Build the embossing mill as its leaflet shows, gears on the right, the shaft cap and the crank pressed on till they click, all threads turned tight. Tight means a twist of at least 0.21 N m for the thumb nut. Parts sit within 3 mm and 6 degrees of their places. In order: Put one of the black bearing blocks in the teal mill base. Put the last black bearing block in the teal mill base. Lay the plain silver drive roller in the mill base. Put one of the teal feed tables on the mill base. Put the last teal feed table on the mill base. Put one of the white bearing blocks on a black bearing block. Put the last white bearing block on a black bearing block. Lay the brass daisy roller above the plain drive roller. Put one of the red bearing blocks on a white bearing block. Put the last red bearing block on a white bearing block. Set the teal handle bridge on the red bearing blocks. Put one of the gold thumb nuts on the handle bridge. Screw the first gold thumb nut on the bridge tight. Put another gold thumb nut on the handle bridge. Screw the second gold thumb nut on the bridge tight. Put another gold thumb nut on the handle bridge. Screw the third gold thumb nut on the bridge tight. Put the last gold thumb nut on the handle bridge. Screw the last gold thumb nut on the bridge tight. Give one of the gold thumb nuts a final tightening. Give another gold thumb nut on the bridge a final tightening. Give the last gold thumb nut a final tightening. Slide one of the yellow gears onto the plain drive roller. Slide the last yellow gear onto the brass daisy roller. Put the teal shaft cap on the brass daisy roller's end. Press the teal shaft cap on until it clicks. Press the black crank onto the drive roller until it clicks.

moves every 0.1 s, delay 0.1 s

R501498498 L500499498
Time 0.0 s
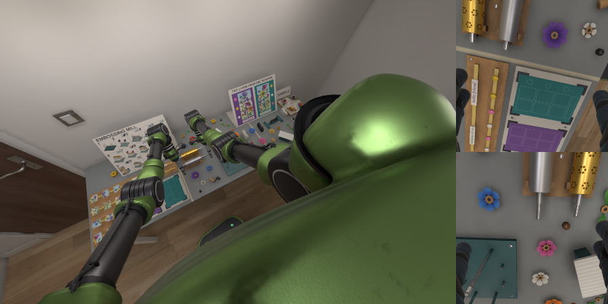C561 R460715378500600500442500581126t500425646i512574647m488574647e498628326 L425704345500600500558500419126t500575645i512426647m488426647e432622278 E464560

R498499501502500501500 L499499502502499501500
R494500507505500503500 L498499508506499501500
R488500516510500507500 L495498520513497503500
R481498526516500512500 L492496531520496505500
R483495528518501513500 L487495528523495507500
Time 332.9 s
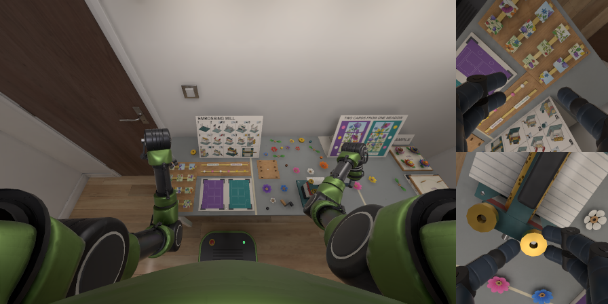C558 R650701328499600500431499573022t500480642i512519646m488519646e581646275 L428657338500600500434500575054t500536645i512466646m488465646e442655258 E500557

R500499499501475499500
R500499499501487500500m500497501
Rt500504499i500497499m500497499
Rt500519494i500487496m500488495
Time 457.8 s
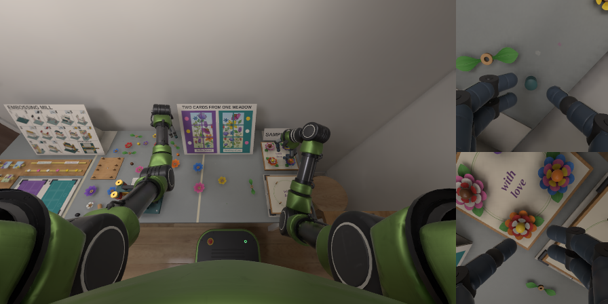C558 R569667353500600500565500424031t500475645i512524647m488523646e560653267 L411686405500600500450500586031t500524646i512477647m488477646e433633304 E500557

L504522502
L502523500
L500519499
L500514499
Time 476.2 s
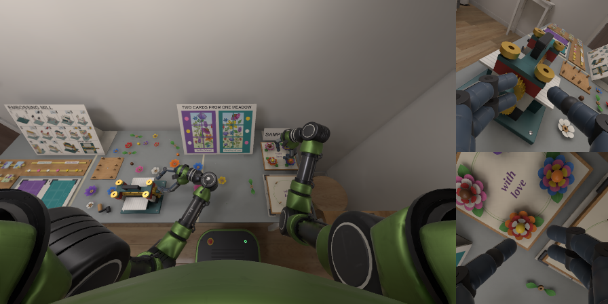C558 R569667354500600500565500424031t500475645i512524647m488523646e560653267 L418664315410537475461459582031t500525645i512476646m488477646e440656237 E500557

L457457502536478473500
L452457495538477475500
L447459486540475476500
L442465475541473478500
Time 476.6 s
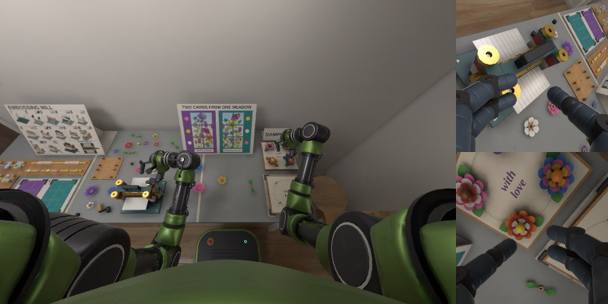C558 R569667354500600500565500424031t500475645i512524647m488523646e560653267 L402650315438576479425450543032t500525645i512476646m488476646e442657243 E500557

L439474463540471479500
L439489450535468480500
L445506440529467480500
L457526434521467480500
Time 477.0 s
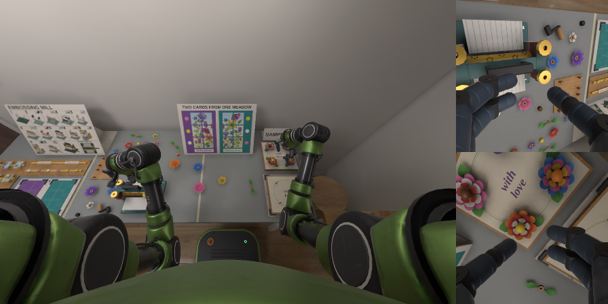C558 R569667354500600500565500424031t500475645i512524647m488523646e560653267 L385645305460592496408460500032t500525645i512476646m488476646e442657243 E500557

L471541433514469480500
L487553435508471479500
L499557442504475479500
L507553453500480481500
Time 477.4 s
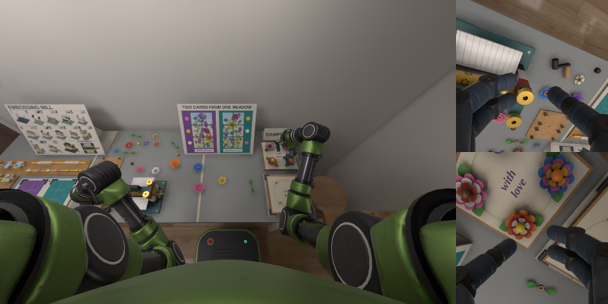C558 R569667354500600500565500424031t500475645i512524647m488523646e560653268 L377658284483599503408486462032t500525645i512476646m488476646e449656236 E500557

L510543465499486485500
L509528479498492491500
L506515489499496495500
L503506495
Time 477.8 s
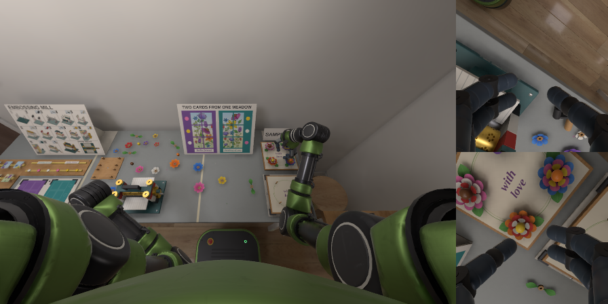C558 R569667354500600500565500424031t500475645i512524647m488523646e560653268 L380671273499600501414500449032t500525645i512476646m488476646e455655233 E500557

hold
hold
hold
B500502500
B500511500
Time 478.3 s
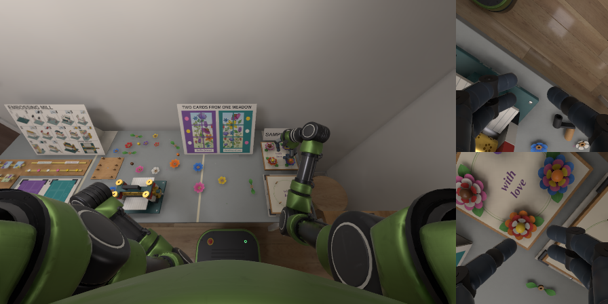C558 R569667354500600500565500424031t500475645i512524647m488523646e560653268 L380672273500600501415501448032t500525645i512476646m488476646e455655233 E500557

L499500499 B500525500
B500540500
B500551500
B500558501
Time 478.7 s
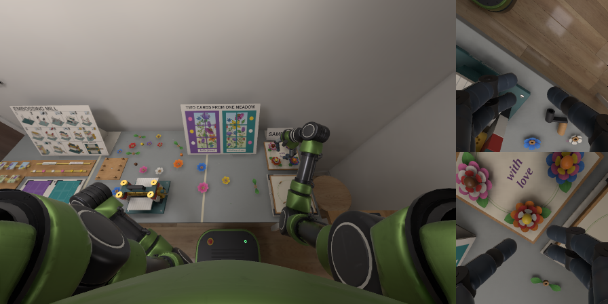C558 R568667354500600500565500424031t500475645i512524647m488523646e558653268 L379672273500600501415500448032t500525645i512476646m488476646e453655234 E500557

B499560501
B499555500
B500546500
B500533500
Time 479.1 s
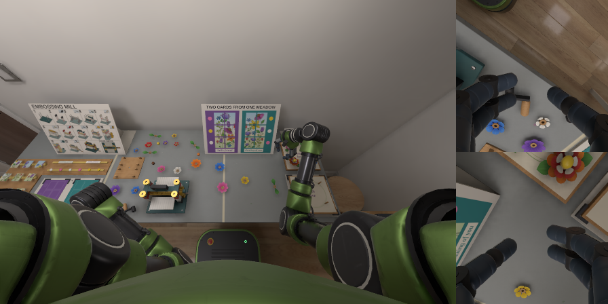C558 R570667354501600500565500424031t500475645i512524647m488523646e560653268 L381673273501600501415501448032t500525645i512476646m488476646e454655233 E500557

B500518500
hold
hold
hold
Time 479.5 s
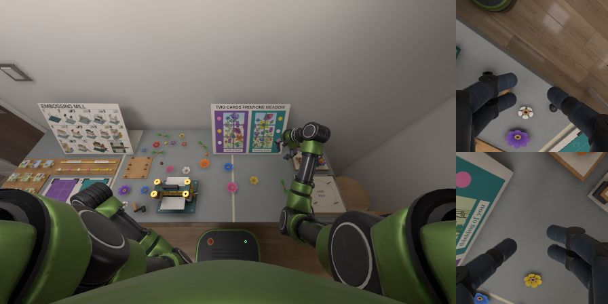C558 R570667354500600500564500424031t500475645i512524647m488523646e562653268 L381672273501600501415501448032t500525645i512476646m488476646e456655233 E500557

hold
hold
hold
hold
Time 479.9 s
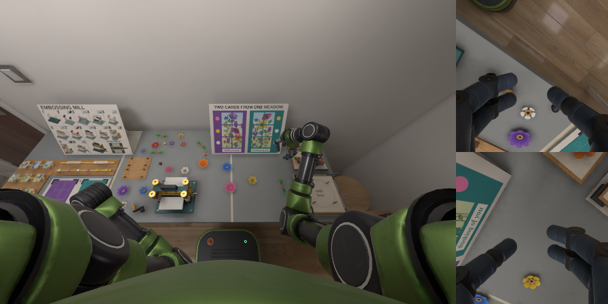C558 R569667354500600500565500424031t500475645i512524647m488523646e560653268 L380672273500600501415501448032t500525645i512476646m488476646e455655233 E500557

hold
L501499500
L501500508
L500504519
